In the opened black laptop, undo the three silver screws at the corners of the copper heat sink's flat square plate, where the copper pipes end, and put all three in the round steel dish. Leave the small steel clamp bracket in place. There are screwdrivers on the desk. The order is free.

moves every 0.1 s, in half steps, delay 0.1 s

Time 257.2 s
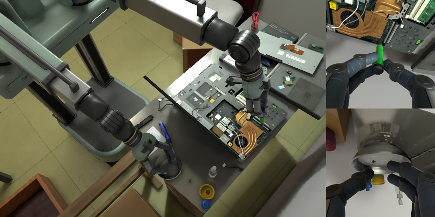C561 R486700303561571465549501587020t500481646i512518647m488518647e430647339 L562674339534590474562499579006t500511645i512489646m488487646e521617370

hold
hold
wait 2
L497500497
L496500494
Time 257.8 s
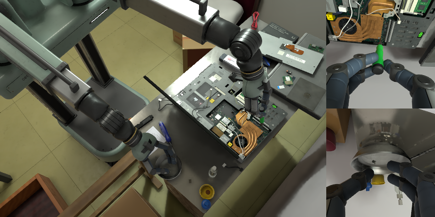C561 R486700303561571465549501587020t500481646i512518647m488518647e430647339 L562674339534590473567497574006t500511645i512489646m488487646e521617371

L496502492
L497504495
hold
hold
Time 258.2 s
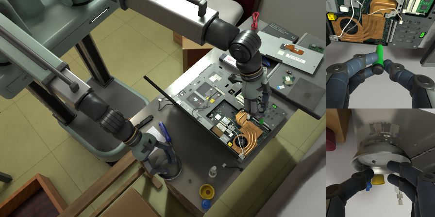C561 R486700303561571465549501587020t500481646i512518647m488518647e430647339 L561674338534590473567497574006t500511645i512489646m488487646e521618370

L500498500
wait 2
L503498499
hold
L503500497
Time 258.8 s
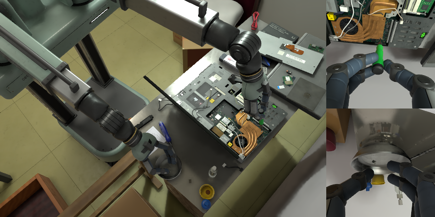C561 R486700303561571465549501587020t500481646i512518647m488518647e430647339 L561675338534590473567497574006t500511645i512489646m488487646e521618369

L503502499
L503506499
L503508499
hold
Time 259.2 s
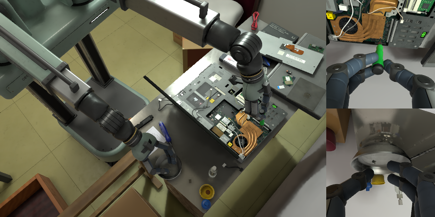C561 R486700303561571465549501587020t500481646i512518647m488518647e430647339 L562675338534590473567497574006t500511645i512489646m488487646e521619369

Li500512495
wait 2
L501506504491468508500
L499508508481434515500
L498508508470396520500
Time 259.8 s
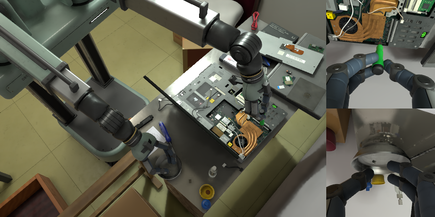C561 R486700303561571465549501587020t500481646i512518647m488518647e430647339 L562675338534590474561500579006t500511645i512489646m488487646e521619369

L495506503468372521500
L495506496467360523500
L496506494470364522500
L499504496479400514500
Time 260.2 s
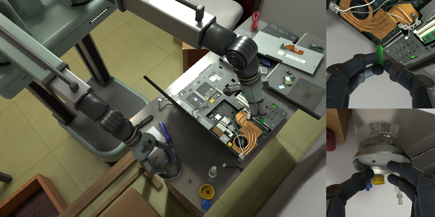C561 R486700303561571465549501587020t500481646i512518647m488518647e430647339 L561675339539591483495520598006t500511645i512489646m488487646e518619364

L501502498489444507500
hold
hold
hold
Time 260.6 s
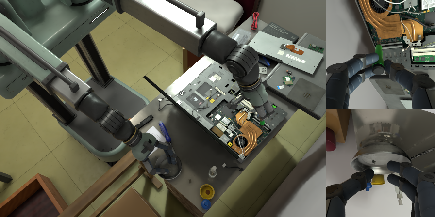C561 R486700303561571465549501587020t500481646i512518647m488518647e430647339 L561676339539592490462525589006t500511645i512489646m488487646e519619361

hold
L500490500
L500484500502506501500
L499482502508538494500
L498486506516576488500
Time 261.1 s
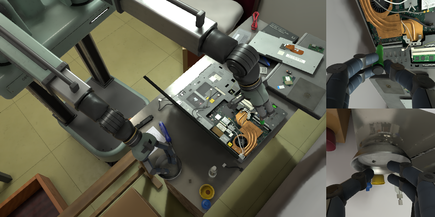C561 R486700303561571465549501587020t500481646i512518647m488518647e430647339 L561674338539592490467524591006t500511645i512489646m488487646e519617361

L499492508522604484500
L501496509524616483500
L504498506525620481500
L505498504526622479500
